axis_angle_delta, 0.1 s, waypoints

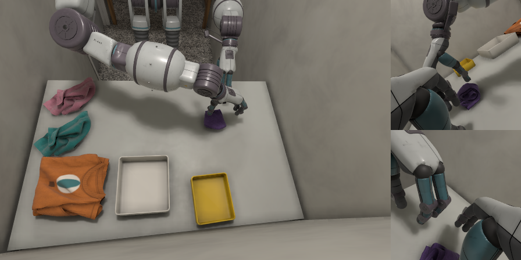R 610 239 76, 6 -1 -100, -3 100 -1, 97, tips 21 -1 153, 30 116 155, 6 116 155. L 488 251 74, 37 -4 -93, -92 10 -37, 42, tips 21 -27 153, 30 -89 155, 6 -89 155. Base. Camera 1018 -44 822, -40 18 -90, 15 98 13

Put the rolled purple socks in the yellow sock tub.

right position: 0.0 -2.1 0.1; rotation: 0.05 -0.84 -0.54 0.5; gripper: 9.7; thumb: 0.0 0.0 0.0; index: 0.0 0.0 0.0; middle: 0.0 0.0 0.0
left position: 0.1 0.1 0.1; rotation: 0.38 0.67 0.64 0.4; gripper: 4.2; thumb: 0.0 0.0 0.0; middle: 0.0 0.0 -0.1
base: 0.1 0.0 0.0
